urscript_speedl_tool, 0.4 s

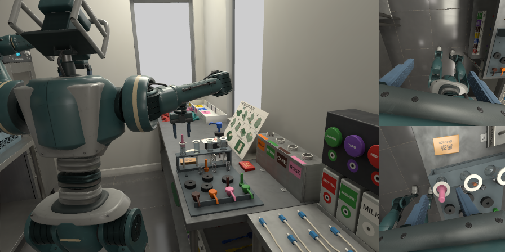R -57 394 1189, 0 100 0, 98 0 18, 56. L -490 108 1071, 0 100 0, 100 0 -8, 110. Base. Camera 595, -1 28 96, 100 5 0

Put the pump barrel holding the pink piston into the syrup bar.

speedl(in_tool([0.000, 0.000, 0.065, 0.00, 0.00, 0.00]), a=5) # right
rq_move(124) # right
speedl(in_tool([0.000, 0.000, 0.000, 0.00, 0.00, 0.00]), a=5) # left
rq_move(0) # left
set_base([0.000, 0.000, 0.000])
